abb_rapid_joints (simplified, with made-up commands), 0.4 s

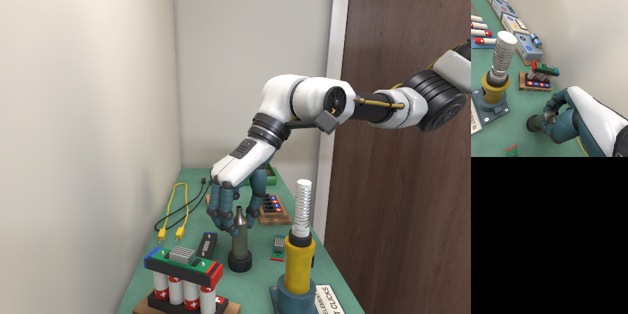R joints 7 34 90 34 -60 0, 480 -435 879, 0 0 -100, 100 0 0, 16, tips 15 32 124, 24 63 125, 6 63 125, -10 40 61, -21 40 55. Torso joints 441. Base. Camera 707 -95 1103, -52 -81 -27, -84 54 1
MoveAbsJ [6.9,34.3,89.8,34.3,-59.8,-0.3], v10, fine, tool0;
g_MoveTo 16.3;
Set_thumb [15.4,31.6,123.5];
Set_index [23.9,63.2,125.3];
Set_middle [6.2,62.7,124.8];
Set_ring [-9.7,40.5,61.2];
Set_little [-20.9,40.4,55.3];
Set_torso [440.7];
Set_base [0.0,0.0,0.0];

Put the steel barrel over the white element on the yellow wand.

MoveAbsJ [11.3,48.0,97.1,59.0,-70.3,-16.0], v300, fine, tool0;
g_MoveTo 1.3;
Set_thumb [17.4,50.5,116.5];
Set_index [21.8,51.4,121.4];
Set_middle [5.5,53.5,120.8];
Set_ring [-9.7,41.3,56.5];
Set_little [-21.0,40.5,52.7];
Set_base [0.0,-0.2,0.0];
